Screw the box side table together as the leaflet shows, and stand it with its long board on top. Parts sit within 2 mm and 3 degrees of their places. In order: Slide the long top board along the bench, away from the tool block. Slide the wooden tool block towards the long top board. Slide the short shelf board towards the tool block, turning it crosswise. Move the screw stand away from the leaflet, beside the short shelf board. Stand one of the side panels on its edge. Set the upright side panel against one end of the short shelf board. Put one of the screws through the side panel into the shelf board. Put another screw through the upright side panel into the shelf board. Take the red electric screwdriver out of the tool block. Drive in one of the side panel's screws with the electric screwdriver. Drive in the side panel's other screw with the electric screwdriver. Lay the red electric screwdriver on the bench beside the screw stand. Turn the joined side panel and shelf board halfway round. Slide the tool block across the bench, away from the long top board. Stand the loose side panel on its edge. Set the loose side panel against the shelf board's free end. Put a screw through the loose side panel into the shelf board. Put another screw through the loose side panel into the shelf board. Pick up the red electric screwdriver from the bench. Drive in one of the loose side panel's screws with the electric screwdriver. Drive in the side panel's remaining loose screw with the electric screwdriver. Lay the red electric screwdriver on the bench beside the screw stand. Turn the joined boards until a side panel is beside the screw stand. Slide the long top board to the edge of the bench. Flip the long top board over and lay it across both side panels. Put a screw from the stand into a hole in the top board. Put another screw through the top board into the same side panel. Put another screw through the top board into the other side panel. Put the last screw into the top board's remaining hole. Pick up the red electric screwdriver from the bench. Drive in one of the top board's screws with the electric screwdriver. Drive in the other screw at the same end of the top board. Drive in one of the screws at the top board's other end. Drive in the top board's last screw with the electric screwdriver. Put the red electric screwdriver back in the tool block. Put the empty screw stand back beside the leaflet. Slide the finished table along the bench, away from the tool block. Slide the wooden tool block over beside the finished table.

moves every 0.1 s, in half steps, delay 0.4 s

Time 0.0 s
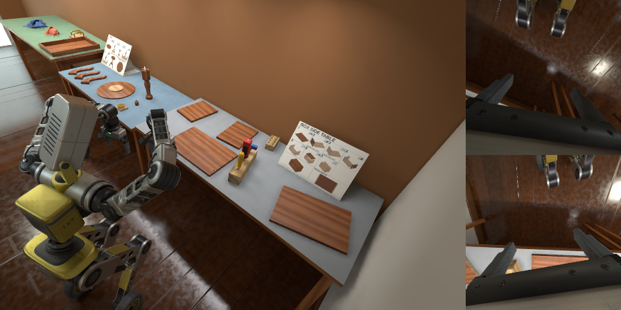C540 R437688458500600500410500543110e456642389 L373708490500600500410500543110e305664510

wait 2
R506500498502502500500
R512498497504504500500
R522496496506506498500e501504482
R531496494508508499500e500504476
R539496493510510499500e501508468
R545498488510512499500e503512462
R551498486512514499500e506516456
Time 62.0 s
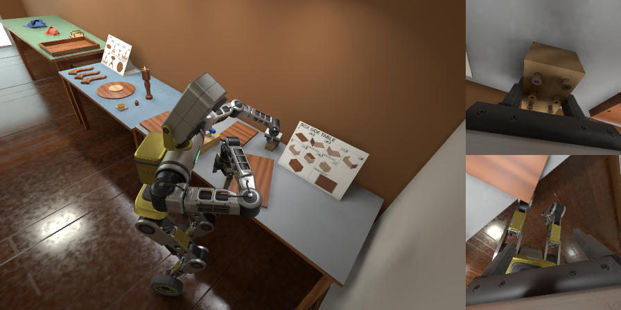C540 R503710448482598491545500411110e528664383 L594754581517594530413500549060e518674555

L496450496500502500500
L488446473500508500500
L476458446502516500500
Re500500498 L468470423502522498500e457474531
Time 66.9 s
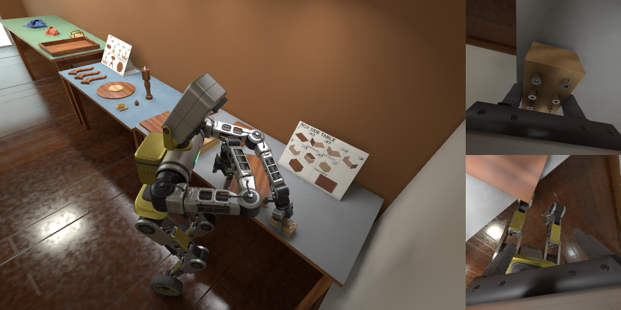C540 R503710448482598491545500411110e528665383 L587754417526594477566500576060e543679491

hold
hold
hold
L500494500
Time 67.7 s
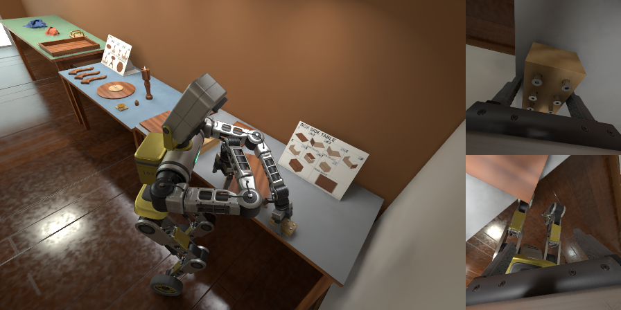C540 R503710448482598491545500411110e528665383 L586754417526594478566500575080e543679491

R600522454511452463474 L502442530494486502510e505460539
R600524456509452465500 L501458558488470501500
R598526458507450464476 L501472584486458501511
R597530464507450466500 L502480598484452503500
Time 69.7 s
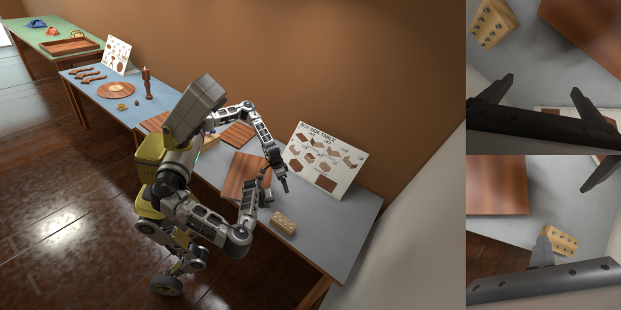C540 R565733431551584518586448496000e518674352 L588730463542588478494527596110e533665538

B496500503
B485500510
L498498500 B470499521
L496496502 B456499531
B447498538
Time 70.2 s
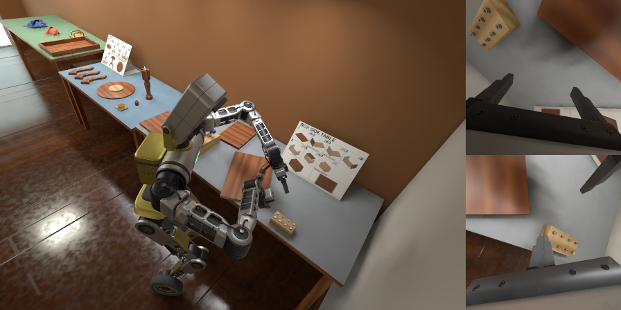C540 R565733431551584519586449496000e518674352 L588730463542588478494527596110e533665538

R498498502 B443498540
L498500500 B445498539
B453499533
B465499525
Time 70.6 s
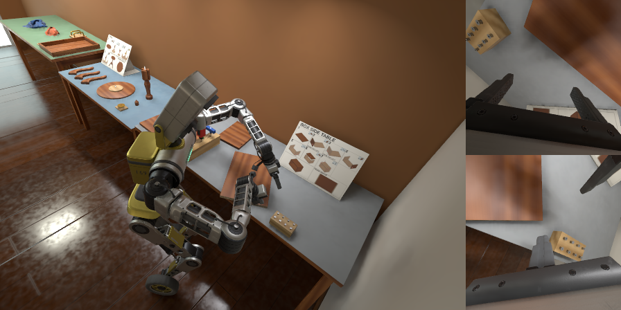C540 R551733441550584522586449502000e509674360 L572730474543588481487527596110e508665546

B480499515
R504502498 L504502498 B495500508
L504502498 B506500510
B513500522
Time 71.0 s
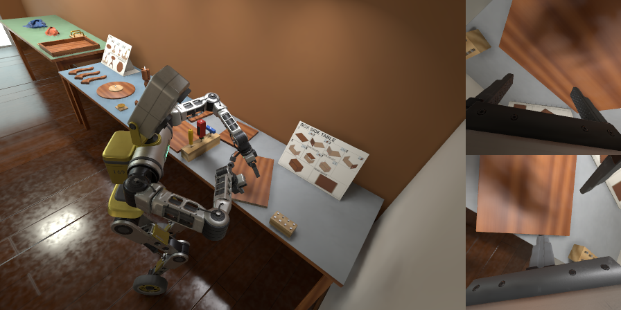C540 R531733453548584527585448511000e499674367 L548729488546588486478527594110e482665553

B518501536
R500500502 L500500502 B523501549
L500502504 B527501559
R500502502 B530502566
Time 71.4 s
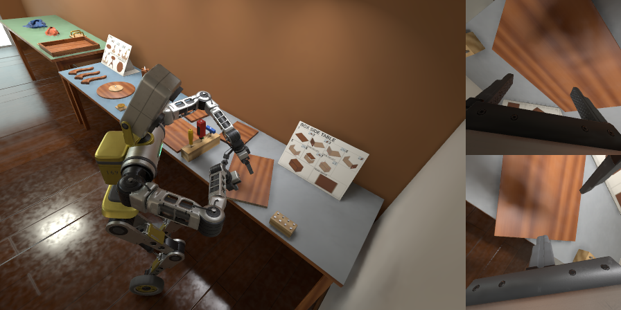C540 R527733458546584529584448515000e500674372 L543729494546588488473527593110e473665556

B533503572
R498500502500498500500 B535503576
L500500502 B536502577
B535502575
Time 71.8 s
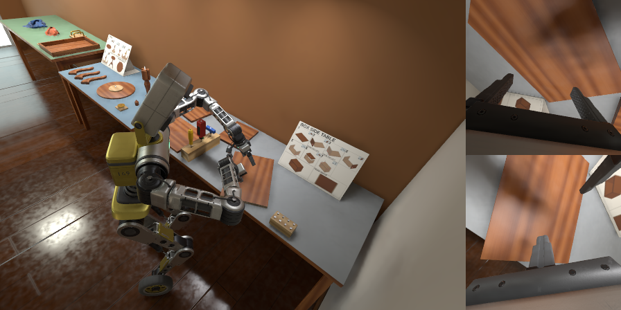C540 R535733477541584536581449527000e523674390 L545729515547588495459527587110e465665567

B533502571
B530502565
L500500498 B527502557
B522501548
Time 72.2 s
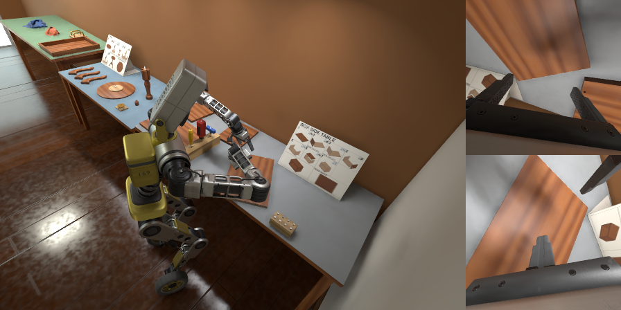C540 R540733507532584544573449545000e548674419 L541730546547588506441527576110e452665579

B517501536
R500500498 B511500523
R502500498 L502498498 B504500510
R502500496500502500500
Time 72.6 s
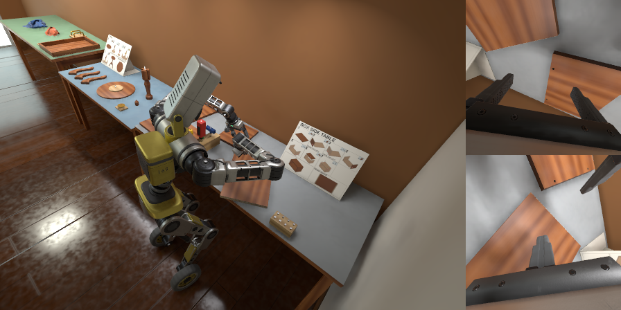C540 R539733532523584549563449558000e563674446 L533730571545588514428527564110e440665586

hold
L500500500
hold
hold
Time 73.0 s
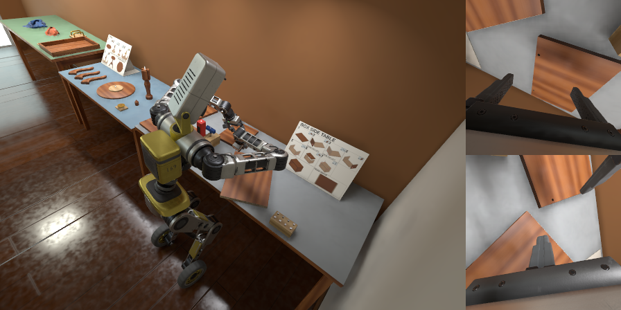C540 R538733539520584551559449562000e565674452 L529730578544588517424527559110e437665587

R515508533 L495494534498500502500
R531516567500498500500 L492490570496498504500
R536518581500496500500 L489494587496498506500
R536518579 L485506583496498504500
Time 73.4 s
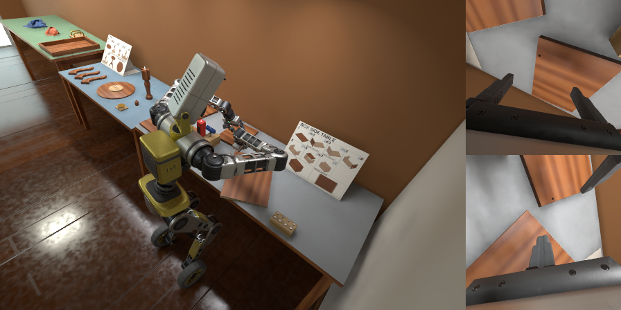C540 R538733539520584550560449561000e565674452 L529729578544588517424527559110e437665587

R538518579500498500500 L482520579
R538518581500496500500 L478534574500496498500
R538518581 L477546566504494496500
R536518579 L474552552508494495500
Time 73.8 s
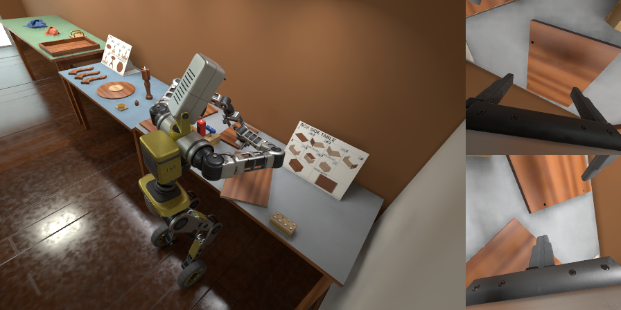C540 R544736552520584551559449562000e561676461 L528728592541590515423526558110e434666588

R536518579502498500500 L481536531
R534516575502496498500
R522512548
R509504519 L500500500
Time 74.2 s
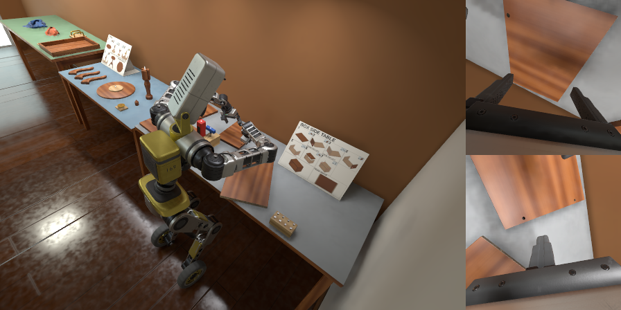C540 R552740569518584551558449563000e553680474 L523736606542589517422527556110e430670588

R502500502500500500500
hold
R500500500
R500504500 L500502500
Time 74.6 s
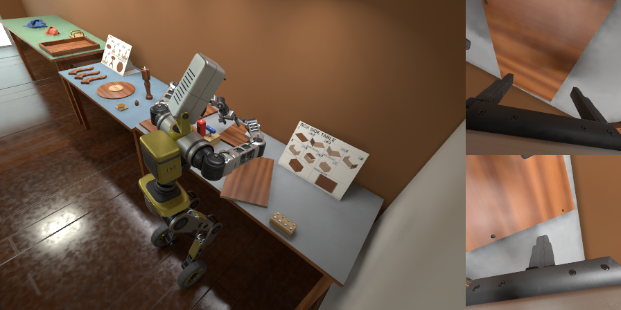C540 R557743582518584551557449564000e544683483 L521739609543588519421527556110e429671588

R498520500 L502520498
R494540502 L502540498
R492548503500502500500 L504548496
R494544503 L506542497
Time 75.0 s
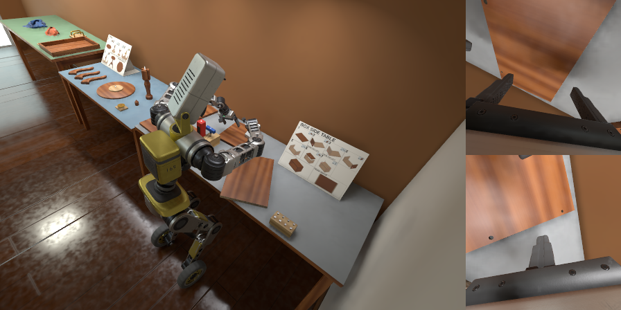C540 R557743582518584551557449564000e544683483 L521739609543588519421527556110e429671588

R494528505 L506528495
R491518507 L508516495
R487508509 L513508491
R487502507 L515504487
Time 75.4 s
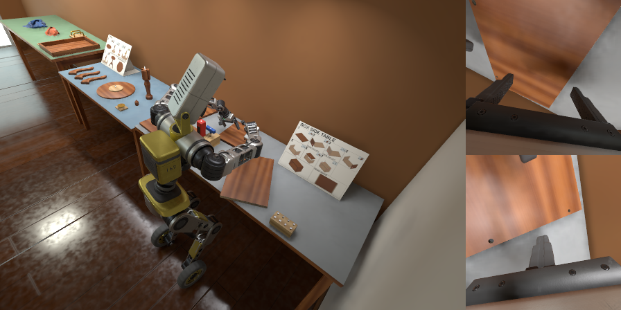C540 R556751582518584551557449564000e540687485 L522747608543588519421526556110e432675588

R491500507 L513500489
R492498505 L513498489e512494499
R490498505502498504500 L513490491
R490498505505498506500 L513482491498502498500
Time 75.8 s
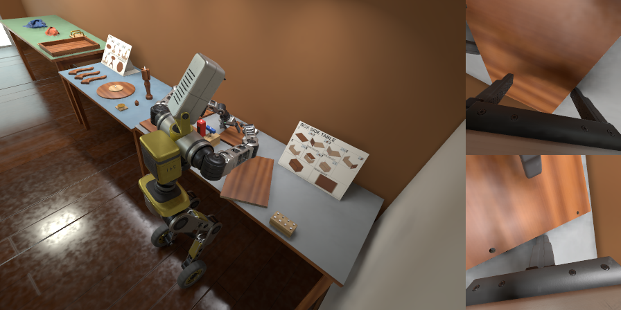C540 R554755584518584551557449564000e537689486 L524751607543588519421526556110e434676587

R492498503507498509500 L515468491500502498500
R492498503509498511500 L517456489502502500500
R492496501511498515500 L519446486502502502500
R494496502513498517500 L521440484502502502500
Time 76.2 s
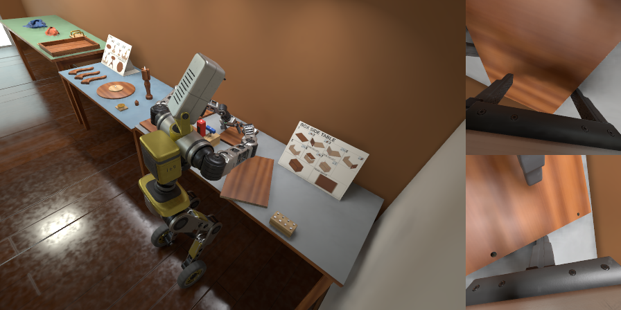C540 R555755584518584551558449563000e537689486 L525751607541589520420524556110e435675587

R494494502514498519500 L526438480504502502500
R494494502514496519500 L530436478504502502500
R494494502514496521500 L534436475504502502500
R494494503516498521500 L536438473502502502500
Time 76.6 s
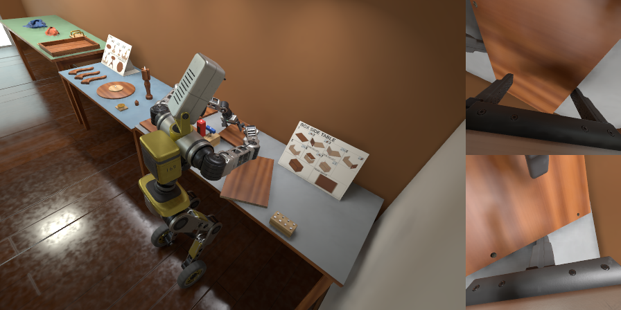C540 R556755583512582556562450560000e541691483 L526742606539590522420521556110e437671587

R494494503516498519500 L541444467502502504500
R494494503514498519500 L545448466502502504500
R492494503514498519500 L549452462502502502500
R490494505514498521500 L553458460502502502500
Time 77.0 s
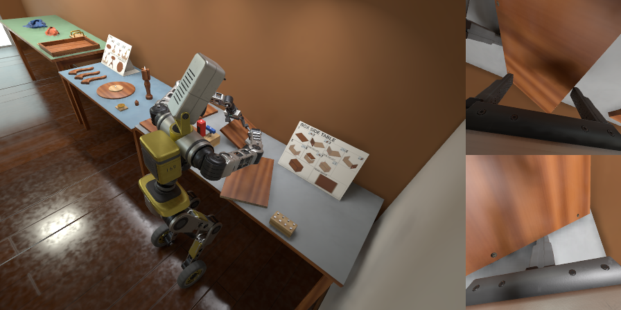C540 R557755582502578563568453556000e544694478 L531730603535590526419515557110e442665586

R487494507516498521500 L556464456502502502500
R487494509516498519500 L558470455500502502500
R487494509514498519500 L560480453500502502500
R487494509513498517500 L560490453498502502500
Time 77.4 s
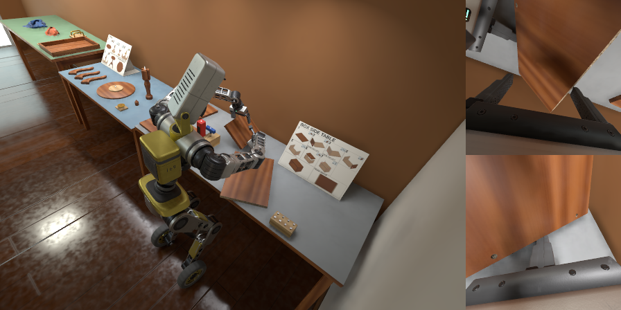C540 R557754582492571570574457552000e545698475 L538719597530591529418508557110e452659582

R489494507509498511500 L560500451498502500500
R492496505 L560506455498502500500
R496498504502498502500 L555504460498502500500
R504502498 L551508464498502502500
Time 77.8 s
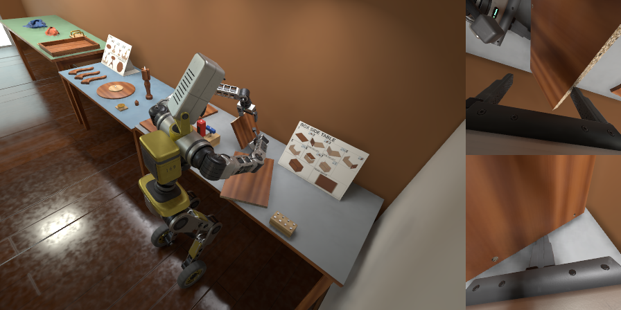C540 R558754581484562577579462548000e544702473 L548710591524591534418500557110e465655574

R504500498 L545514468498502502500
R504498498 L536516473498500500500
L523516484
L510514495496500498500
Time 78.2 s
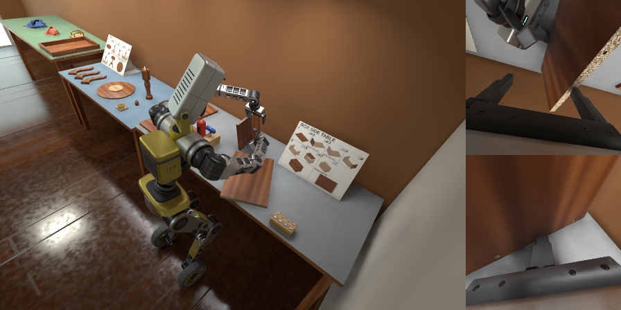C540 R557754582482560578580463547000e543702474 L558708583522591536418497558110e474655567

R508494495 L502504500
R519482488 L502492502
R530464480 L502482500
R530452478 L500476500
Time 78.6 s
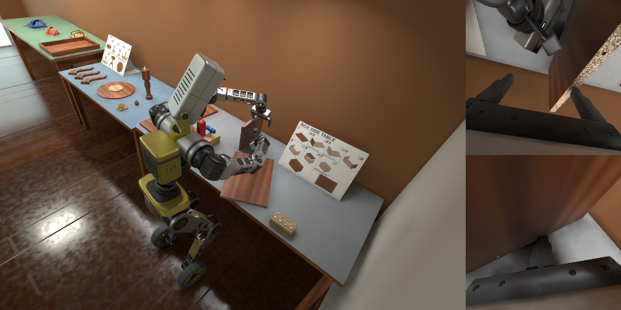C540 R557753581481559578580463547000e544702473 L566708577520591537419494558110e483657557

R521464484 L500484500
hold
hold
hold
